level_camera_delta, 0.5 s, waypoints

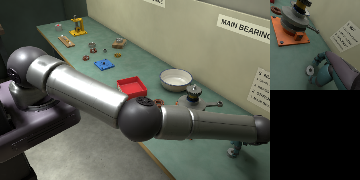R 365 652 541, 0 100 0, 37 0 93, 43, tips 15 18 125, 24 76 126, 6 76 126, -10 41 66, -22 39 60. Base. Camera 692, 0 58 81, 100 1 0

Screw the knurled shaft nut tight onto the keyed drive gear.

R497524500500500500487t500507500i500493500m500493500r500500500l500500500 B500500500
